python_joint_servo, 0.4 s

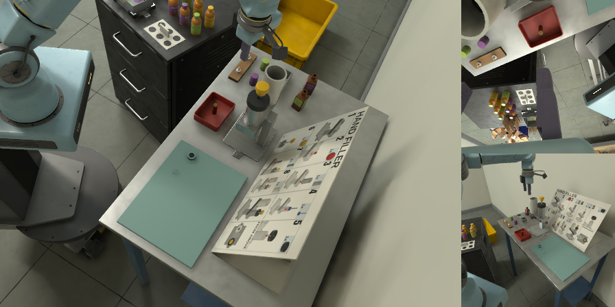R joints -36 48 -78 78 12 108 152, 608 -23 1109, 1 1 -100, -69 -72 -1, 72. Torso joints 502. Base. Camera 480 -621 1689, 13 50 -86, 99 -2 14
arm.servo_j([-0.623, 0.838, -1.357, 1.356, 0.215, 1.892, 2.654])
arm.gripper.move(0.072)
torso.move(0.502)
base.move(0.000, 0.000, 0.000)

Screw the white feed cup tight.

arm.servo_j([-0.657, 0.794, -1.361, 1.403, 0.180, 1.873, 2.608])
